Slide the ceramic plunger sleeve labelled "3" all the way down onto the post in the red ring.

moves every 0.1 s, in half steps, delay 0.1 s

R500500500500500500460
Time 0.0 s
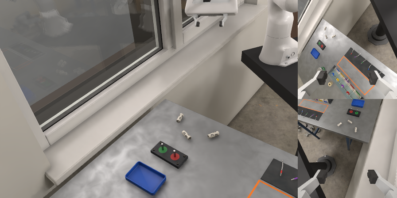C539 R545625509481575437406504534080e663545560 L598614371471579553594535499080e715547402

R500500500505478517460
R500500500514446546460
R500500500519426564500
R500500500520422565460
R500500500520422565476
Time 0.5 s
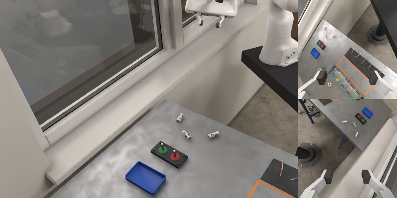C539 R545625509481575437406468490046e662545562 L598614371471579553594535499080e715547402

R500500500520422565500
R500500500520420565500
R500502500520420565500
R496502493514438552500
R491504481507464529500
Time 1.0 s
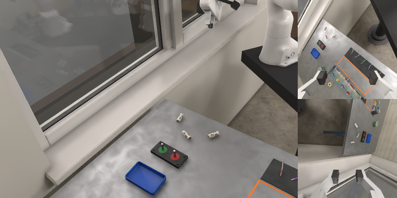C539 R545625509481575437473435429033e660544567 L598614371471579553594535499080e715547402

R485510468503478519500
R481514458502476520500
R479516455502472520500
R476518452503472521500
R476518449503472521500
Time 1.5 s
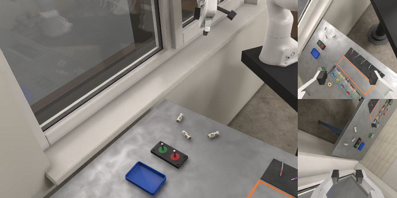C539 R540628499483574435507435424033e649541566 L598614371471579553594535499080e715547402

R476520449501472523500
R476522449501472523500
R473522449503472521500
R474522446503472521500
R473524449503472521500
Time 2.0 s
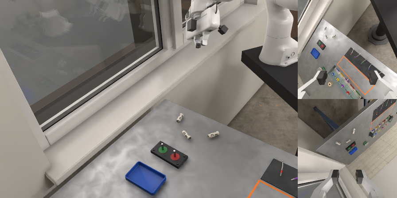C539 R532634484487573433542443430033e633541560 L598614371471579553594535499080e715547402

R473524449504472523500
R474526446504470523500
R475526447504470520500
R473528449504470520500
R473528449504470520500
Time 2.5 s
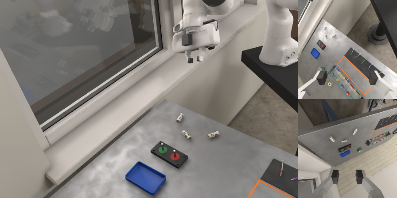C539 R525641470492574433571457444033e617544552 L598614371471579553594535499080e715547402

R476530449506470519500
R476530452506470519500
R476530452505470517500
R477530453505470517500
R479530455506468516500
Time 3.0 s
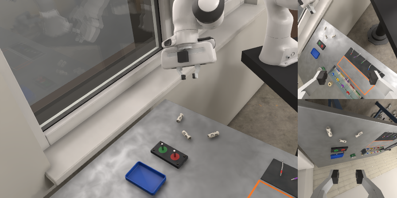C539 R518649456498577436591474467033e603551543 L598614371471579553594535499080e715547402

R480530456506468516500
R480532459505468514500
R484532464506468513500
R482530465506468513500
R485530465505466512500
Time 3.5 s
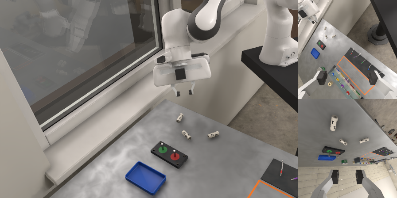C539 R513658444507581442599489497033e592561536 L598614371471579553594535499080e715547402

R486532469506466510500
R489532472505466509500
R490530474502466509500
R493532477504464507500
R496532480504464507500
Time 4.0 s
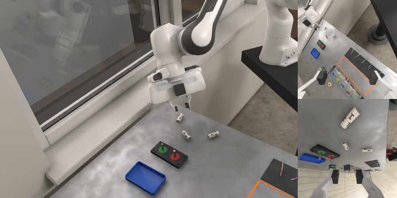C539 R510667436518585451595497531033e584572529 L598614371471579553594535499080e715547402

R497534481502470506500
R500536484500480503500
R501528489499488501500
R500512494
hold
